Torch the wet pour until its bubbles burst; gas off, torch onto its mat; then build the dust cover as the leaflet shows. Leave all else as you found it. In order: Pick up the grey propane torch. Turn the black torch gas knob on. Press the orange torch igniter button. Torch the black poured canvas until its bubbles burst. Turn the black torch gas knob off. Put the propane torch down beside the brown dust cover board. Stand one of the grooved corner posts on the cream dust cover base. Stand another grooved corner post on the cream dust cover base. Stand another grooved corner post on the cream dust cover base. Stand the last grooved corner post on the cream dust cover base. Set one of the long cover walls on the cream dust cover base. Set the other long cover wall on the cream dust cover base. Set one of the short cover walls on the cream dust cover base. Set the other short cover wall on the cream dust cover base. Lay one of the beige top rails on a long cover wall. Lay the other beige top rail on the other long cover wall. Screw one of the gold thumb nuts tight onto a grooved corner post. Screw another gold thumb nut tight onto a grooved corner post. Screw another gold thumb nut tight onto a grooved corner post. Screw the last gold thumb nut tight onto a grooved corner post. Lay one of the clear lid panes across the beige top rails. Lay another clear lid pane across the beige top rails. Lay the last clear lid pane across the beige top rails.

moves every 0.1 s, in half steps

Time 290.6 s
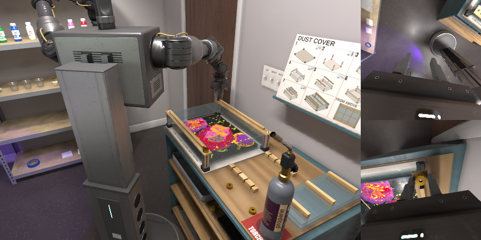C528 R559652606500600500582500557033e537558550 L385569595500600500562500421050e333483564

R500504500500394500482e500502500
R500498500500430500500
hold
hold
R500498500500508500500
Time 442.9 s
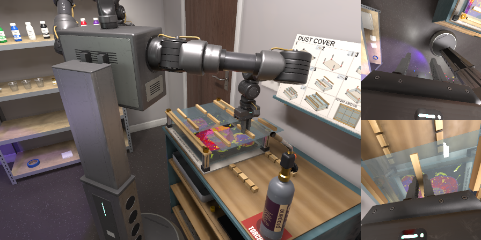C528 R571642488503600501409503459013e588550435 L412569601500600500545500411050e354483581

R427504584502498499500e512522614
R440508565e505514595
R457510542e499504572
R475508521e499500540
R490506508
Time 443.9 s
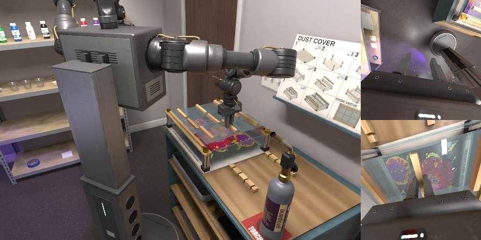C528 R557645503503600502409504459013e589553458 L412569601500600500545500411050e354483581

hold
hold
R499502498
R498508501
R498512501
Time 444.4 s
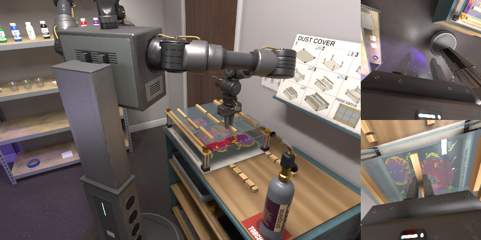C528 R556646503503600502409504459013e589554458 L412569601500600500545500411050e354483581

R497514499
R495512498
R493508498
R495508498499502503500
R497512499
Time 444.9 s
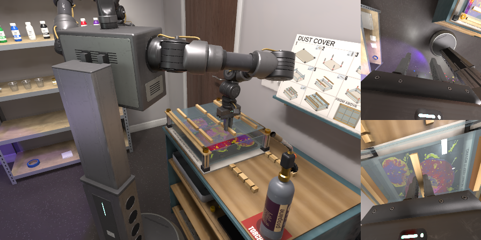C528 R556649503502600501409502459013e588556459 L412569601500600500545500411050e354483581

R498512501499500504500
R500510500499500504500
R500508500
R500504500
hold
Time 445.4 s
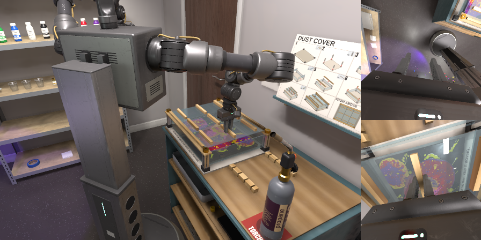C528 R556652503500600500409500459013e588557458 L412569601500600500545500411050e354483581

hold
R500500500500500500515
hold
hold
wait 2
R500498500
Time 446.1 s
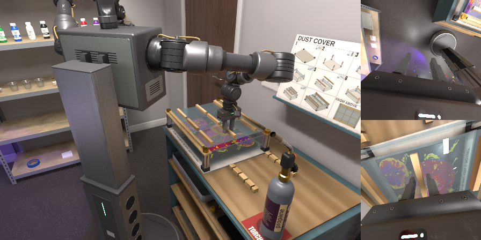C528 R556652503500600500409500459028e588557458 L411569601500600500545500411050e354483581

R500488500
R500476500
R499460503
R497442510e503460514
R492430526500500500540e501440535
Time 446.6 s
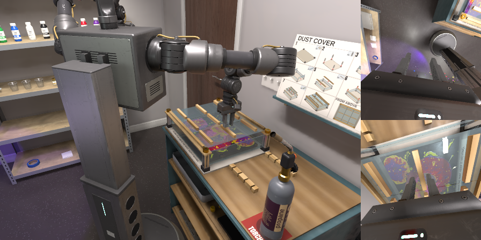C528 R555642504500600501409501459028e589552459 L412569601500600500545500411050e354484581

R486422545498500501540e499424559
R481420561498500501540e491414573
R480422570500500500540e482418578
R482434565500500500540e480432566
R486448551500500500537e480444553
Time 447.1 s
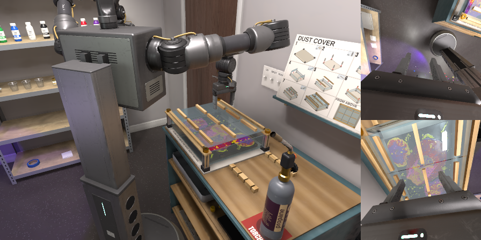C528 R551623520500600500409500459094e586532475 L411569601500600500545500411050e354483581

R491468530e486462532
R495484516500500500500
R498496507
hold
hold
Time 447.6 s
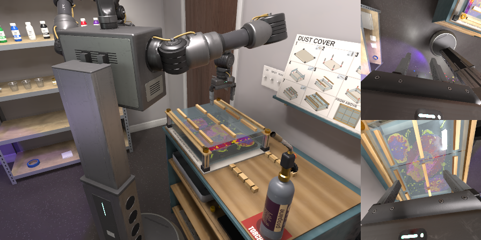C528 R550620524500600500409500459110e584527480 L412569601500600500545500411050e354484581

R500500500
hold
hold
hold
hold
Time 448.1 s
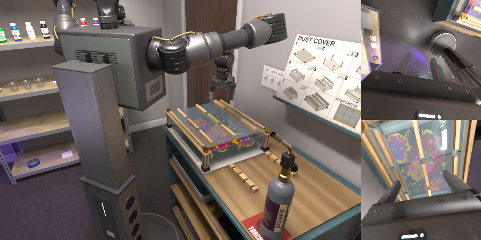C528 R550619524500600500409500459110e584527480 L411569601500600500545500411050e354484581

done
